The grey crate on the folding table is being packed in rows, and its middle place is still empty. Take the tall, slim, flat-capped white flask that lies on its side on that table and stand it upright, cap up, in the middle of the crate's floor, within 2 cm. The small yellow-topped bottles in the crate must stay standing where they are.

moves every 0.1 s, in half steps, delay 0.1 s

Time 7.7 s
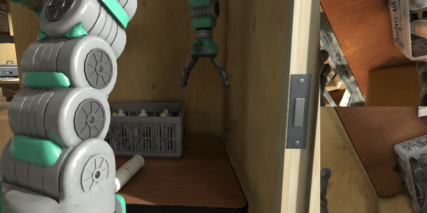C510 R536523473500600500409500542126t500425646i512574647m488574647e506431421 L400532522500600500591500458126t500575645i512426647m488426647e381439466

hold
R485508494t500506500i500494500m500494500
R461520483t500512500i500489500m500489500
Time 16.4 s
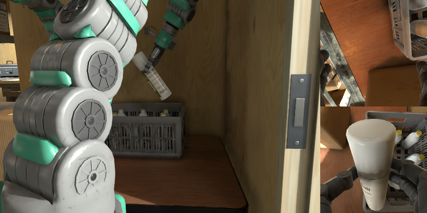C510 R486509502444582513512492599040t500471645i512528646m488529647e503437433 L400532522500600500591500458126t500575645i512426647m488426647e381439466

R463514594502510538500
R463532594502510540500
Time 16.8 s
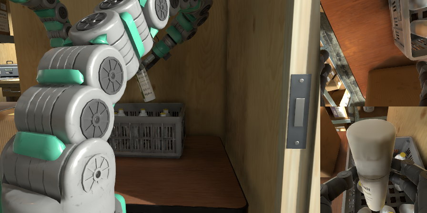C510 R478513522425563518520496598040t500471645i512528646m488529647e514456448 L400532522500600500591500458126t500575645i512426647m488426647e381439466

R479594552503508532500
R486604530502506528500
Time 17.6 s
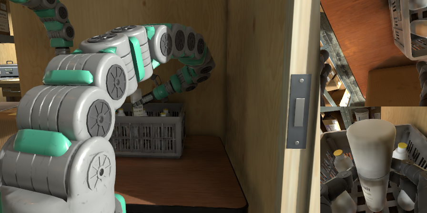C510 R474551532413543523525500597040t500471645i512528647m488529647e520492461 L400532522500600500591500458126t500575645i512426647m488426647e381439466

R500540500
R502530500
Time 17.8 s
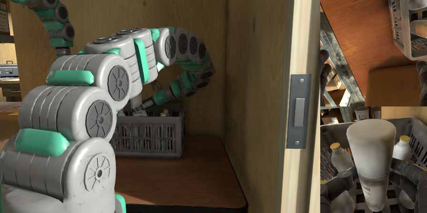C510 R474556532413543522525501597040t500471645i512528647m488529647e521496462 L400532522500600500591500458126t500575645i512426647m488426647e381439466

R500514500 L500500500
hold
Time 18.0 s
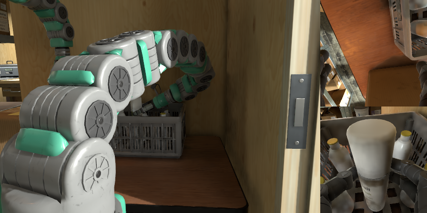C510 R473559532413544522525501597040t500471645i512528647m488529647e521498462 L400532522500600500591500458126t500575645i512426647m488426647e381439466

R500498500 L500500500
hold
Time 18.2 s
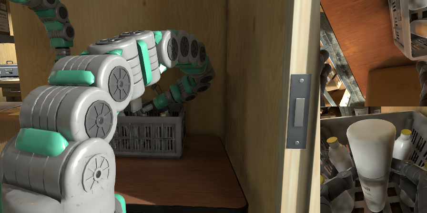C510 R474559532413544523525500597040t500471645i512528647m488529647e521499462 L400532522500600500591500458126t500575645i512426647m488426647e381439466

R500500500 L500500500
R502502500500500502500
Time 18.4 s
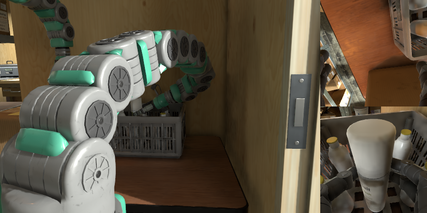C510 R474559532413544523525500597040t500471645i512528647m488529647e521499462 L400532522500600500591500458126t500575645i512426647m488426647e381439466

R504504501503500504500
R505504503503500504500
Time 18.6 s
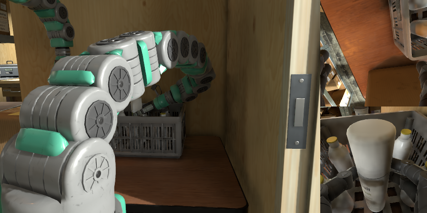C510 R474560532413543523525500597040t500471645i512528647m488529647e521499462 L400532522500600500591500458126t500575645i512426647m488426647e381439466

R505506503
R502506502500500502500
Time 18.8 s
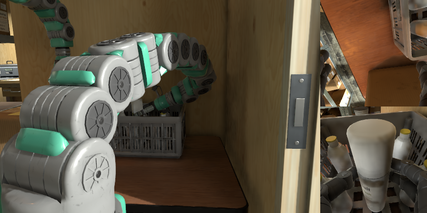C510 R474560532412542523525500597040t500471645i512528647m488529647e522501462 L400532522500600500591500458126t500575645i512426647m488426647e381439466

R502506500
R500506500i500475491m500473490
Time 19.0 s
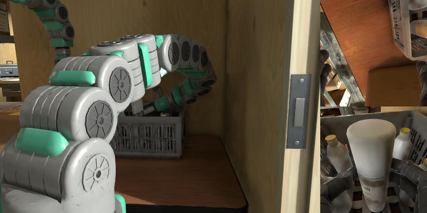C510 R474561532412541523525500597040t500471645i512528647m488529647e523502462 L400532522500600500591500458126t500575645i512426647m488426647e381439466

R500506500
R500506500
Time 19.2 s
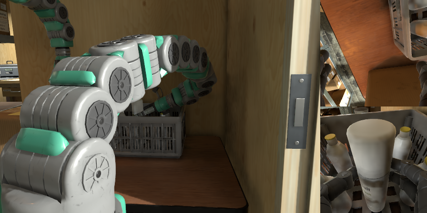C510 R474562532412541523525500597040t500471645i512528646m488529646e523503462 L400532522500600500591500458126t500575645i512426647m488426647e381439466

R502508500
R500498500
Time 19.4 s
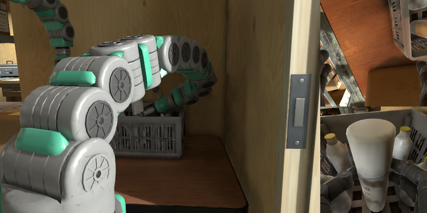C510 R475562532412541523525500597040t500471645i512528646m488528646e523503462 L400532522500600500591500458126t500575645i512426647m488426647e381439466

hold
hold
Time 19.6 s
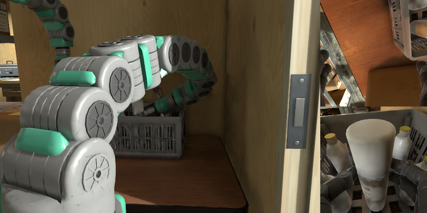C510 R475562532412541523525500597040t500471645i512528646m488528646e523503462 L400532522500600500591500458126t500575645i512426647m488426647e381439466

hold
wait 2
Rt500526491i500480494m500478493
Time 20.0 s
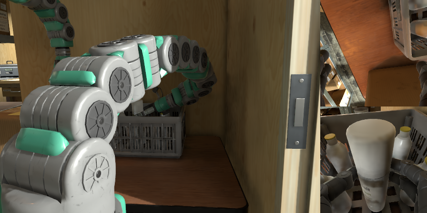C510 R474562532412541523525500597040t500471645i512528646m488528646e523503462 L400532522500600500591500458126t500575645i512426647m488426647e381439466

R502500500t500510497i500492498m500491498
Rt500499500i500501500m500501500
Rt500499500i500501500m500501500
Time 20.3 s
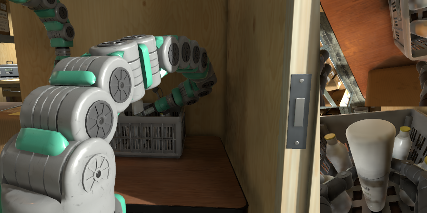C510 R475562532412541523525500597042t500470645i512529646m488529646e523503462 L400532522500600500591500458126t500575645i512426647m488426647e381439466

Rt500499500i500502500m500502500
R502498500t500499500i500502500m500502500
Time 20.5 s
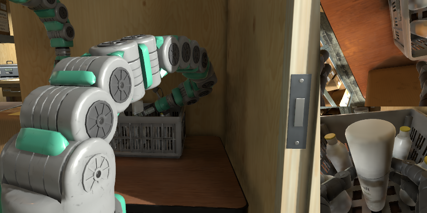C510 R475562532412541523525500597045t500468645i512530646m488531647e523503462 L400532522500600500591500458126t500575645i512426647m488426647e381439466

R512490496t500496500i500505500m500505500
R523480493t500489500i500510500m500511500
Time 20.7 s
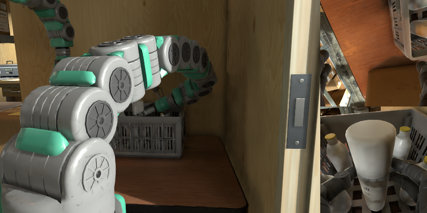C510 R475561532412541523525500597047t500467645i512531646m488532647e523503462 L400532522500600500591500458126t500575645i512426647m488426647e381439466

R531466491t500483500i500515500m500515500
R535452491i500514500m500514500
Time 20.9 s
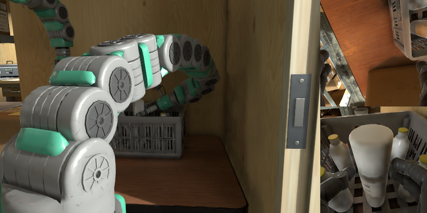C510 R478559531412541523525500597059t500461645i512537647m488538647e524502461 L400532522500600500591500458126t500575645i512426647m488426647e381439466

R539436490
R539424490
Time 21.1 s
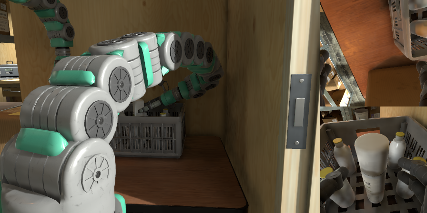C510 R482553530412541523525500597077t500452645i512546647m488546647e527499460 L400532522500600500591500458126t500575645i512426647m488426647e381439466

R535418491
R527420492
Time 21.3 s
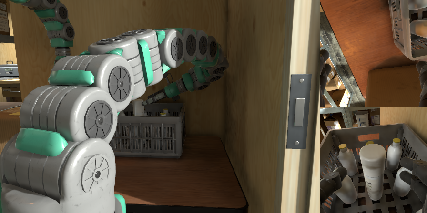C510 R486544529412541523526500597081t500450645i512548647m488549647e529494458 L400532522500600500591500458126t500575645i512426647m488426647e381439466

R517430493
R512444496
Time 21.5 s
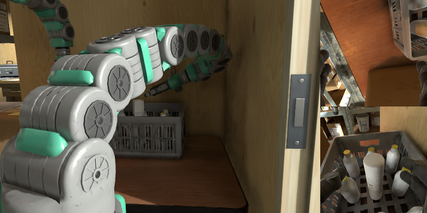C510 R489535528412541523525500597081t500450645i512548647m488549647e530490456 L400532522500600500591500458126t500575645i512426647m488426647e381439466

R506468499
R502490500
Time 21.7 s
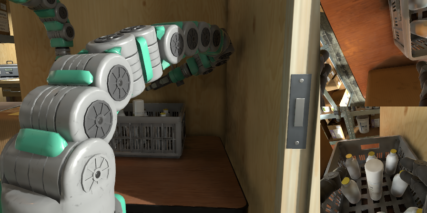C510 R490530528412541523526500597081t500450645i512548647m488549647e531487455 L400532522500600500591500458126t500575645i512426647m488426647e381439466

hold
hold
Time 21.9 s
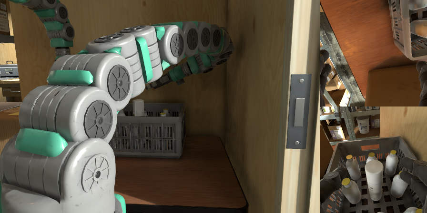C510 R490529528412541523525500597081t500450645i512548647m488549647e531487454 L400532522500600500591500458126t500575645i512426647m488426647e381439466

hold
hold
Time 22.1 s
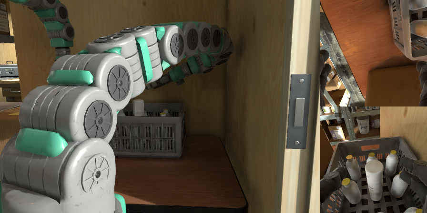C510 R490529528412541523525500597081t500450645i512548647m488549647e531487454 L400532522500600500591500458126t500575645i512426647m488426647e381439466

hold
hold
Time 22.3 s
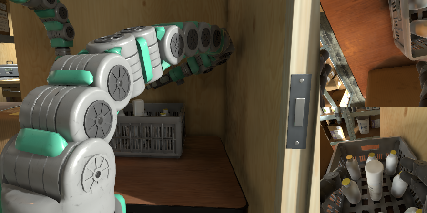C510 R490529528412541523525500597081t500450645i512548647m488549647e531487454 L400532522500600500591500458126t500575645i512426647m488426647e381439466

hold
hold
